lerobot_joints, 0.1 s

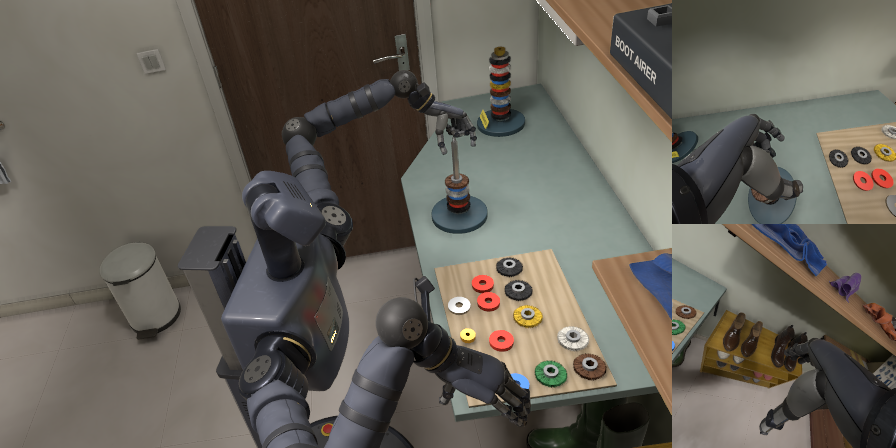R joints 112 60 -62 109 -92 107 -133, 460 -280 387, 0 0 -100, 100 0 0, 96, tips 15 -12 123, 21 106 124, 4 106 125, -13 107 122, -28 104 102. L joints 60 121 -48 96 125 -63 18, 360 573 305, 20 -44 -88, -89 -46 3, 45, tips 15 -5 124, 15 -87 125, 6 -43 74, -10 -40 65, -21 -39 59. Torso joints 605. Camera 511 -873 1256, -28 73 -62, 96 21 -18
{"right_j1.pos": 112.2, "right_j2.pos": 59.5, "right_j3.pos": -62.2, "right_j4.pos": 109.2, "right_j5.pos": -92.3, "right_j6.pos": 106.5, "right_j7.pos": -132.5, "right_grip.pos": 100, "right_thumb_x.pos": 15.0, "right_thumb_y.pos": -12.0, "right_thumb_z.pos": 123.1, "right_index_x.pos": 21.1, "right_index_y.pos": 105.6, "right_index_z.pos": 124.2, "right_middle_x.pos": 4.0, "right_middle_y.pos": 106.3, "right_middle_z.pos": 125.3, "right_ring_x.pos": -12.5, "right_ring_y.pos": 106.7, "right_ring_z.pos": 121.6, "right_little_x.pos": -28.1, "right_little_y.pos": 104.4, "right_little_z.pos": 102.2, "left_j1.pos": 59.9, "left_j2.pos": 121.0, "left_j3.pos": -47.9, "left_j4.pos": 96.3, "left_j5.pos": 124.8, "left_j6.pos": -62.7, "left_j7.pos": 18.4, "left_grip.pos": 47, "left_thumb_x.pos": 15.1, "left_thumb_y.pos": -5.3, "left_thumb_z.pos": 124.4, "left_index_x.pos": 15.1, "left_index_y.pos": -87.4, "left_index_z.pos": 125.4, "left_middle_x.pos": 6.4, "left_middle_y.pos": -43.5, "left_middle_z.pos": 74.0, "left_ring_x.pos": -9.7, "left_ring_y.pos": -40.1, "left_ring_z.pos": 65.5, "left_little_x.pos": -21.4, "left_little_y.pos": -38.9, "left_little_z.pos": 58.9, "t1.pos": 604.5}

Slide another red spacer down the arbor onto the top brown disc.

{"right_j1.pos": 112.2, "right_j2.pos": 59.5, "right_j3.pos": -62.2, "right_j4.pos": 109.2, "right_j5.pos": -92.3, "right_j6.pos": 106.5, "right_j7.pos": -132.5, "right_grip.pos": 100, "right_thumb_x.pos": 14.9, "right_thumb_y.pos": -12.0, "right_thumb_z.pos": 123.1, "right_index_x.pos": 21.1, "right_index_y.pos": 105.6, "right_index_z.pos": 124.3, "right_middle_x.pos": 3.9, "right_middle_y.pos": 106.3, "right_middle_z.pos": 125.3, "right_ring_x.pos": -12.6, "right_ring_y.pos": 106.7, "right_ring_z.pos": 121.6, "right_little_x.pos": -28.2, "right_little_y.pos": 104.3, "right_little_z.pos": 102.2, "left_j1.pos": 61.3, "left_j2.pos": 121.3, "left_j3.pos": -52.9, "left_j4.pos": 104.8, "left_j5.pos": 123.4, "left_j6.pos": -56.0, "left_j7.pos": 20.8, "left_grip.pos": 48, "left_thumb_x.pos": 15.1, "left_thumb_y.pos": -5.0, "left_thumb_z.pos": 124.4, "left_index_x.pos": 15.1, "left_index_y.pos": -87.9, "left_index_z.pos": 125.4, "left_middle_x.pos": 5.4, "left_middle_y.pos": -43.5, "left_middle_z.pos": 74.4, "left_ring_x.pos": -9.7, "left_ring_y.pos": -40.1, "left_ring_z.pos": 66.6, "left_little_x.pos": -21.3, "left_little_y.pos": -38.6, "left_little_z.pos": 60.1, "t1.pos": 604.5}
